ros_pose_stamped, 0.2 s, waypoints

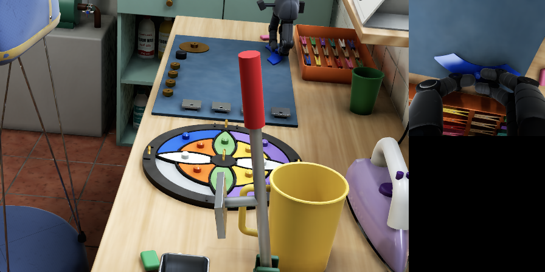R 786 279 856, -1 1 -100, -29 96 1, 4, tips 0 -15 159, 15 16 161, -15 7 158. Base. Camera 869 -1579 1522, -14 88 -46, 98 19 7
pose: {position: {x: 0.7856, y: 0.2790, z: 0.8558}, orientation: {x: 0.149, y: -0.989, z: -0.003, w: 0.002}}
gripper: {position: 0.0037}
thumb: {thumb_x: 0.0000, thumb_y: -0.0147, thumb_z: 0.1585}
index: {index_x: 0.0152, index_y: 0.0161, index_z: 0.1606}
middle: {middle_x: -0.0152, middle_y: 0.0069, middle_z: 0.1579}
base: {forward: 0.0000, left: 0.0000, turn_left: 0.000}

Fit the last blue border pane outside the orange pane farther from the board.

pose: {position: {x: 0.7857, y: 0.2791, z: 0.8616}, orientation: {x: 0.149, y: -0.989, z: -0.003, w: 0.002}}
gripper: {position: 0.0000}
thumb: {thumb_x: 0.0000, thumb_y: -0.0102, thumb_z: 0.1561}
index: {index_x: 0.0152, index_y: 0.0099, index_z: 0.1582}
middle: {middle_x: -0.0152, middle_y: 0.0076, middle_z: 0.1578}
